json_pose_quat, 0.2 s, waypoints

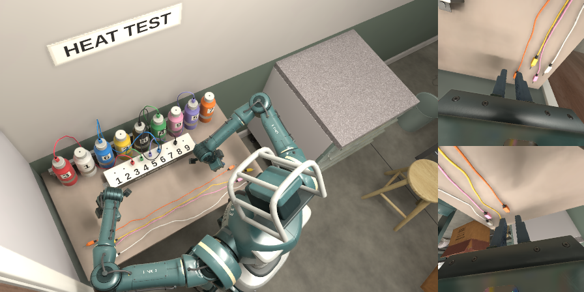R 337 -182 94, -21 -50 -84, 92 -39 0, 19. L 473 350 113, 6 27 -96, -97 22 0, 19. Base. Camera 47 435 1545, 21 -41 -89, -71 -69 15
{"right": {"position": [0.337, -0.182, 0.094], "rotation": [0.154, 0.799, 0.532, -0.235], "gripper": 0.019}, "left": {"position": [0.473, 0.350, 0.113], "rotation": [0.110, -0.617, 0.774, 0.089], "gripper": 0.019}, "base": [0.000, 0.000, 0.000]}

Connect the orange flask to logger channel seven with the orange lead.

{"right": {"position": [0.319, -0.190, 0.071], "rotation": [0.198, 0.749, 0.576, -0.260]}, "left": {"position": [0.462, 0.380, 0.087], "rotation": [0.195, -0.589, 0.770, 0.150]}}
